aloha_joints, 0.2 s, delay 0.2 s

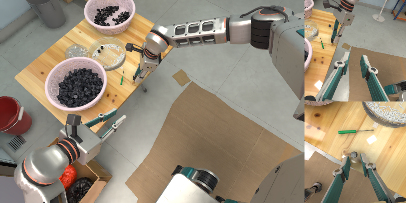R joints 52 50 -71 77 -123 57 -32, 620 -377 579, 26 22 -94, 65 -76 0, 27. L joints 31 2 -36 95 -146 87 107, 499 -135 768, 0 -84 -54, -100 0 0, 28. Torso joints 223. Camera 275 -33 1383, 24 -32 -92, -79 -61 0
[0.536, 0.037, -0.630, 1.656, -2.555, 1.516, 1.861, 0.19, 0.913, 0.874, -1.233, 1.344, -2.146, 0.996, -0.559, 0.19, 0.223]

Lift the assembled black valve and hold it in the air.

[0.536, 0.037, -0.629, 1.655, -2.554, 1.516, 1.860, 0.19, 0.911, 0.859, -1.235, 1.326, -2.150, 0.989, -0.561, 0.19, 0.223]
